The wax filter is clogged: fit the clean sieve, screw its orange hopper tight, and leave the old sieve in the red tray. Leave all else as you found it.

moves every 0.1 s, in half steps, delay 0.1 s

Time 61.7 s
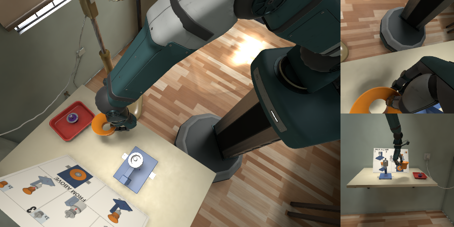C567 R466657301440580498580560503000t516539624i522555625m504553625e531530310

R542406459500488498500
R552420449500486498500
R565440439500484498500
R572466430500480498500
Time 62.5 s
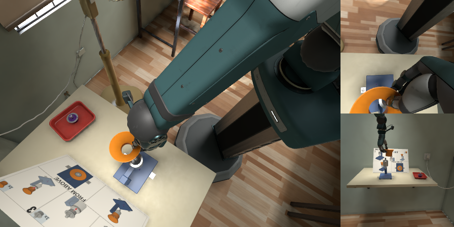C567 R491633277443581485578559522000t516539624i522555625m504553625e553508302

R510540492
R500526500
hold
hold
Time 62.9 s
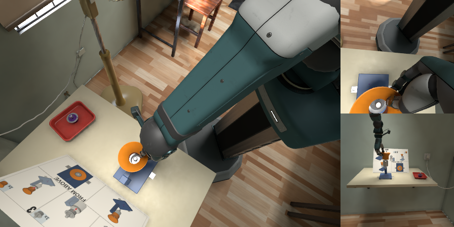C567 R495640273444581482577559525000t516539624i522555625m504553625e551511298

hold
hold
R498504500
R500508500
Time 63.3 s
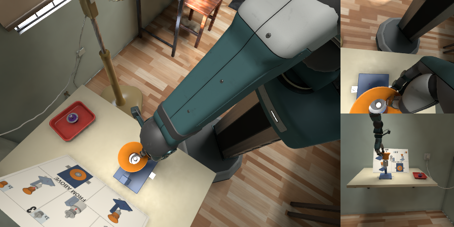C567 R495640273444581482577559525000t516539624i522555625m504553625e551511298

R500512500
R500512502
R500510502
R500510500
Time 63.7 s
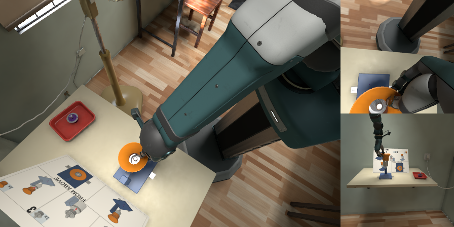C567 R495643273444581482577559525000t516538624i522555625m504553625e550513297

Rt501510497i499495499
Rt501512496
hold
Ri500495498
hold
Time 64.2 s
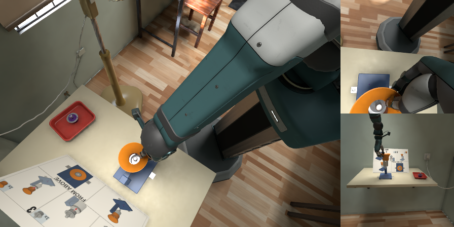C567 R495643273444581482577559525000t516537624i521554625m504552625e549513297

R500500500
R500496500
R500496500
hold
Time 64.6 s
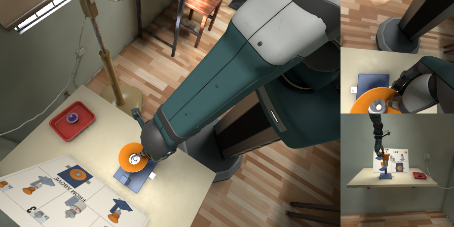C567 R495643273444581482577559525000t516538624i522554625m504552625e550512297

hold
Rt500509497i499497498m500497498
hold
hold
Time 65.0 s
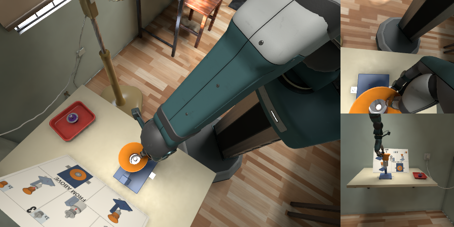C567 R495642273444581482577559525001t516538624i521555625m504552625e550512297

R500500502
R500502502
R500504502
R500504500
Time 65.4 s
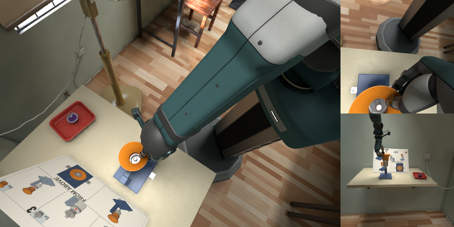C567 R495643273444581482577559525001t516538624i521556625m504552625e550512297

R500504500
R502504500
R500504500
R500504500
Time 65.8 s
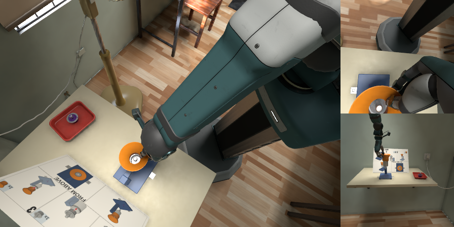C567 R495644273444581482577559525001t516538624i521556625m504552625e549513297

hold
hold
Ri500495499m501494498
R500498500500502500500
R501500494500518500500t501509497i500494498m501494497
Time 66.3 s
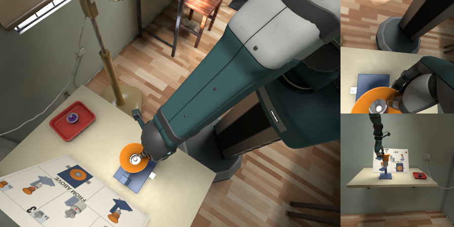C567 R495644273444581482577559525001t515539624i521556625m504553626e549513297

R503500486500540502500t501511497i499493498
R501500476500558502500m500493497
R498500469500572502500m500493497
R491500464500592502500
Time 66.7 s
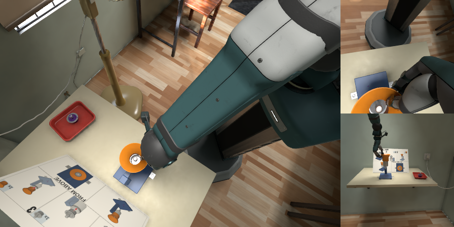C567 R496644270441580502580559499000t515539624i521555625m504553626e549514295

R483500460500608502500
R475500463500616502500
R466500467500618502500
R460500476500616502500
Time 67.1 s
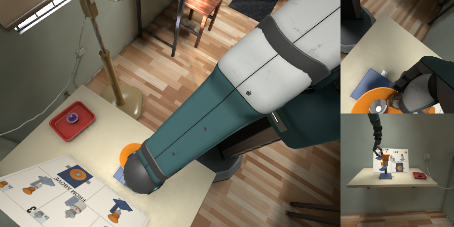C567 R493644264459580544555560442000t516539624i520555625m504553626e547520290

R456500486500616502500
R454500495500616502500
R452500505500616502500
R455500514500618502500
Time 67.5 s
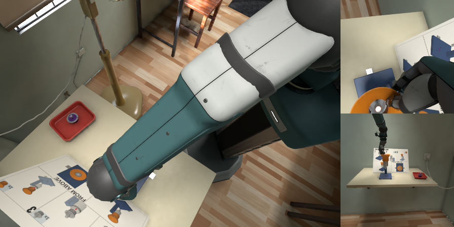C567 R485644262507580560491560421000t516539625i520555625m504553626e540528289

R459500523500618502500
R466500530500616502500
R473500538500616502500
R482500541500616502500
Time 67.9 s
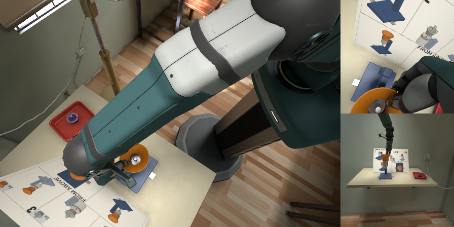C567 R479644266551580533433560457000t516538625i520555625m504552625e535533294

R491500545500616502500
R502500545500616500500
R510500545500616500500
R521500541500616500500
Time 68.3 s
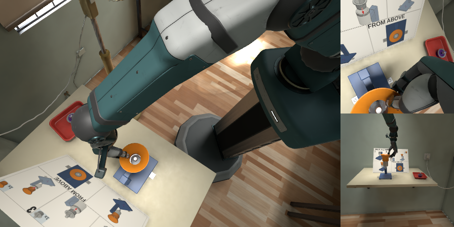C567 R478644274557580482423560523000t516538625i520554625m504552625e534528302

R528500536500616500500
R536500527500616498500
R541500520500616498500
R545500511500616500500
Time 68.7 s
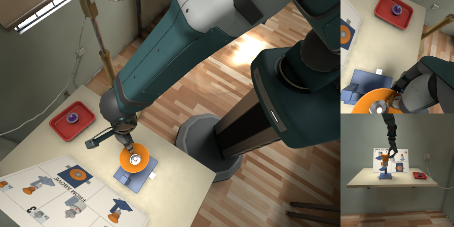C567 R483644279523580445468560573000t515538625i520554625m504553626e539520306

R547500499500618500500
R545500488500618498500
R540500481500612498500
R531500477500594498500
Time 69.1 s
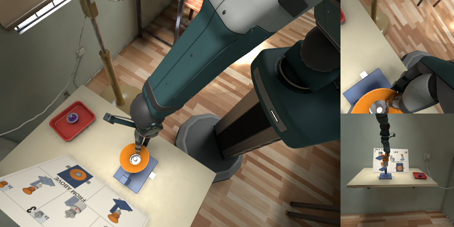C567 R491644279472580446536561571000t515538625i520554625m504553626e545514305

R521500477500570500500
R509500487500538500500
hold
Rt500512496i500495498
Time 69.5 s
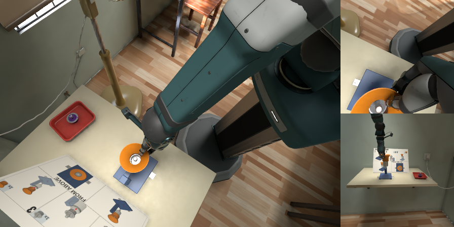C567 R494645276453580462562561550000t515538625i520554625m504553626e548512301

hold
R498500500500502500500t500509497i500496499m500495498
Rt500503499i500498499m500498499
Rt500499500i500501500m500501500
Rt500497500i500503500m500503500
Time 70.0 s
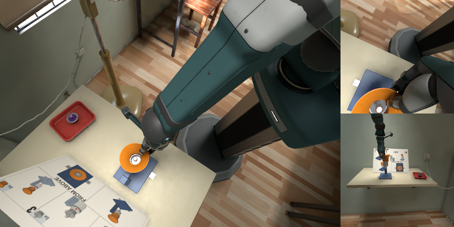C567 R494644276452580463563560549002t515538625i521555625m504553626e548512300

Rt500495500i499505500m500505500
Rt500494500i500506500m500508500
Rt500497500i500504500
Ri501501500m500503500
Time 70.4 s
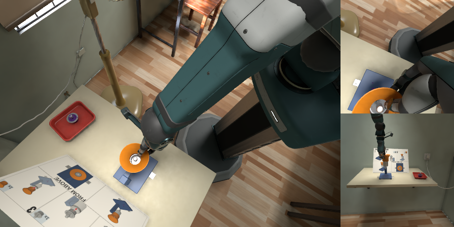C567 R494645276452580463563560549013t515532625i520561625m504560626e548513300

R500498502500494500500
R490496510500472500500
R480494521500446500500
R469494523500418500500
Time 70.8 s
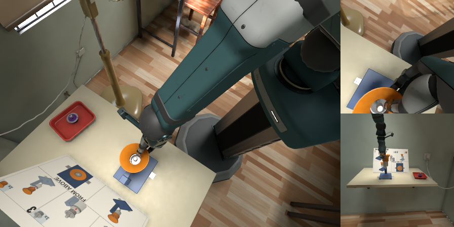C567 R492644277458580456555560558014t515532625i521561625m504562626e548512301

R462498519500398500500
R455500510500390500500
R455500500500388500500
R457500490500388500500
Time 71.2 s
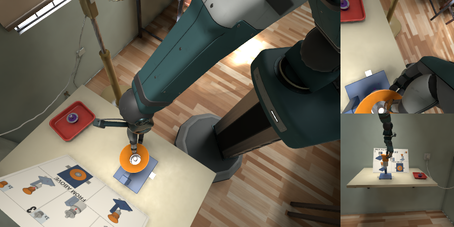C567 R486643280500580440501560580014t515532625i521561625m504562626e543515306

R461500482500388500500
R466500475500388500500
R471500468500388502500
R479500461500388502500
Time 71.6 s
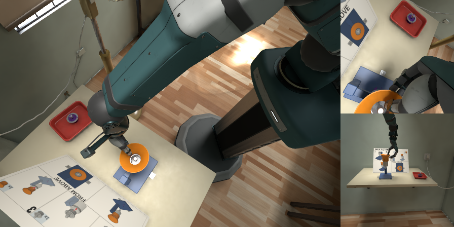C567 R479643276549580464436560548014t515532625i521561625m504562626e536524304

R487500459500388500500
R496500456500388500500
R504500456500388500500
R514500458500388502500
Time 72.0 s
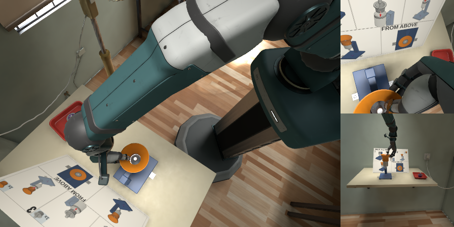C567 R477643269560580506421561492014t515532625i521561625m504562626e534530300

R522500461500388502500
R528498469500388500500
R535498476500388500500
R540500483500388500500
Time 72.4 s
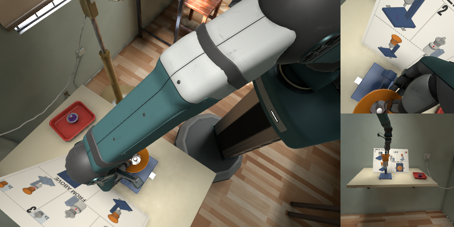C567 R482643263536580549453560436014t515532625i521561625m504562626e536532293

R545500490500388500500
R545500500500388500500
R543500510500388500500
R539500520500388498500
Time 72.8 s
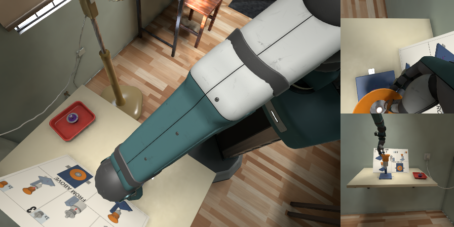C567 R489644262487580559516560422014t515532625i521561625m504562626e542526289

R536498527502388498500
R531500532500388500500
R523500537500388500500
R512500543500388498500
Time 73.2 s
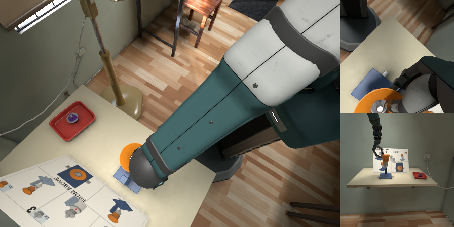C567 R495644267447580530569561460014t515532625i521561625m504562626e548518291

R504498544500390498500t500504500i500496500m500495500
R499500536500410500500t500507498i500497499m500497499
R495500526500434500500t500506500i500496500m500495500
R496500511500464500500t500505500i500495500m500494500
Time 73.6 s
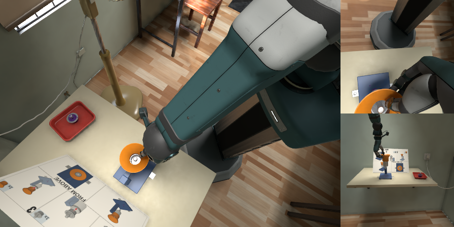C567 R495644274441580488578560516006t515537624i521558625m504558625e550513297

R497500504500488500500i500496501m500495500
Rt500504500i500496500m500500499
Rt500504498i500497498m500497498
R498500500t501511495i499493496m501494497
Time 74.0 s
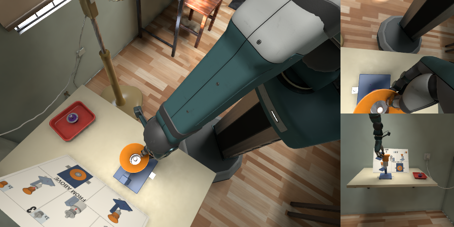C567 R495643274442580481576560524001t515539625i521555626m504556626e550512298

Rt502517493i499488495m501491497
Rt502518493i499487495
R500498498500504500500i499488495m500492496
R502498490500528500500
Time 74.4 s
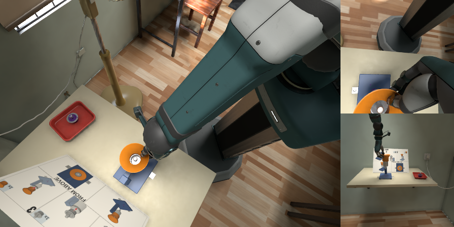C567 R495644274442580482576560523000t515541624i522554625m504555626e550512298

R504500478500556500500
R500498465500582500500
R496498458500602500500
R486500457500612500500
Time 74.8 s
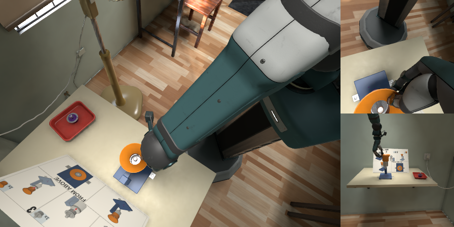C567 R496644270441580510579560487000t515541624i522555625m503555626e550514295

R477500459500614502500
R470500464500614502500
R465500471500614502500
R459500480500612500500
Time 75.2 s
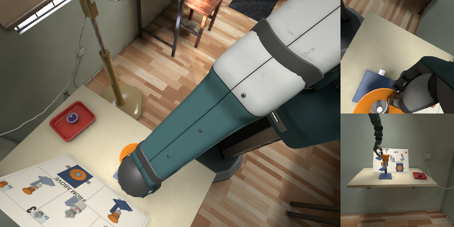C567 R492644263469580551542560432000t515541624i522555625m503555625e546521289

R455500489500612500500
R456500498500614502500
R456498508500612502500
R458498516500612502500
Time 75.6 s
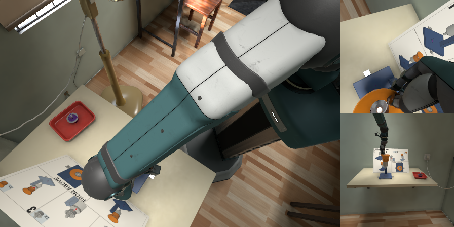C567 R485644262518580558478561424000t515541624i522554625m503555625e539529289

R463500523500612502500
R468498531500612502500
R474498538500614502500
R484500542500614502500
